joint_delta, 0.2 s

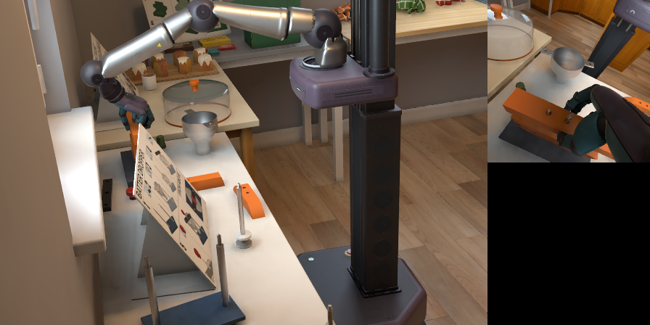R joints 6 78 23 35 144 -103 9, 639 -77 915, 11 -28 -95, -99 -8 -9, 30, tips 14 24 124, 23 69 125, 6 69 125, -10 43 56, -22 42 51. Torso joints 754. Base. Camera 580 1911 1668, -12 -90 -42, -98 17 -8

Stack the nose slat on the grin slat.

R497535500485493521503485t502533488i499483495m499484494r500500500l500500500 B500500500
